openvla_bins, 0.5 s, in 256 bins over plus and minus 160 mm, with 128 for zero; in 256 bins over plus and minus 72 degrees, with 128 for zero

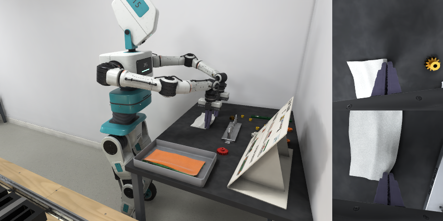R 249 95 1221, -3 93 37, 89 20 -42, 3. L 346 28 1393, -3 92 38, 89 20 -42, 2. Base. Camera 538, -3 -94 -35

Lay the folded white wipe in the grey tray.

121 106 123 127 129 126 6 120 105 124 127 129 126 0 128 128 128
